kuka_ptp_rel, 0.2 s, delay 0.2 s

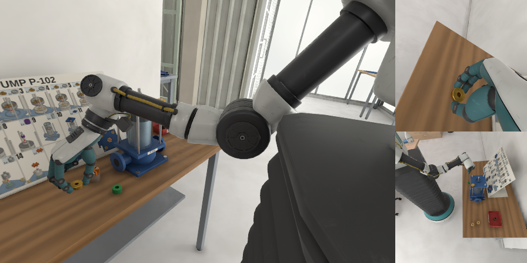R joints 28 0 73 30 -78 -55, 550 -143 79, 0 0 -100, 57 82 1, 21, tips 14 29 124, 24 65 125, 6 65 125, -10 40 58, -21 40 52. Torso joints 426. Base. Camera 211 210 435, 16 -90 -42, -97 -22 10

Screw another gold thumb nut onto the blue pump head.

PTP_REL {A1 1.08, A2 4.17, A3 4.38, A4 2.37, A5 -3.17, A6 5.45}
GRIP(6.0)
SET_ring({ring_x 0.1, ring_y 0.8, ring_z -1.2})
SET_little({little_x -0.4, little_y 1.0, little_z -1.0})
